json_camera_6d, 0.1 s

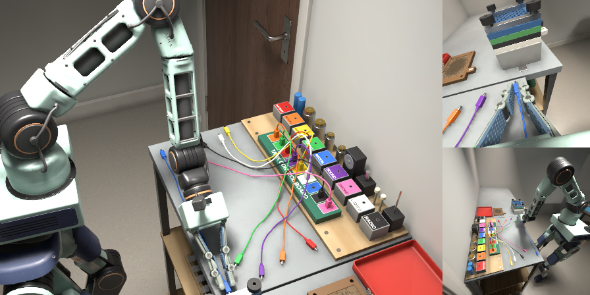R 7 285 1156, 31 94 -17, -93 25 -28, 11. Base. Camera 1009, 0 -74 -67
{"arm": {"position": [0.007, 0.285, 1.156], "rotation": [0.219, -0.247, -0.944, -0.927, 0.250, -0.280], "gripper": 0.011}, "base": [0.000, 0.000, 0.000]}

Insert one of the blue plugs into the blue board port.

{"arm": {"position": [0.007, 0.283, 1.154], "rotation": [0.221, -0.245, -0.944, -0.927, 0.248, -0.282], "gripper": 0.000}, "base": [0.000, 0.000, 0.000]}
